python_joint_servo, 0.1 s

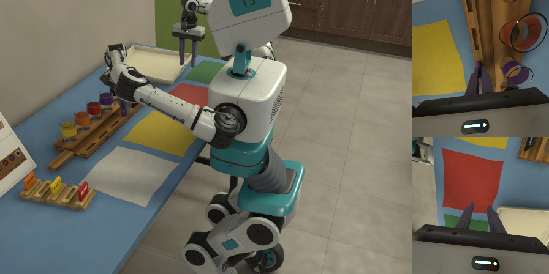R joints 144 59 -123 106 -61 98 -50, 397 -317 148, 1 0 -100, 100 1 1, 40. L joints 109 8 -106 67 117 -79 -36, 533 -4 45, 0 -14 -99, 100 0 0, 8. Torso joints 214. Base. Camera -295 1360 961, 28 -79 -55, -93 -36 4
right.servo_j([2.521, 1.023, -2.151, 1.844, -1.072, 1.706, -0.868])
right.gripper.move(0.040)
left.servo_j([1.906, 0.143, -1.857, 1.161, 2.050, -1.379, -0.630])
left.gripper.move(0.008)
torso.move(0.214)
base.move(0.000, 0.000, 0.000)

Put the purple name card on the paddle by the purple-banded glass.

left.gripper.move(0.028)
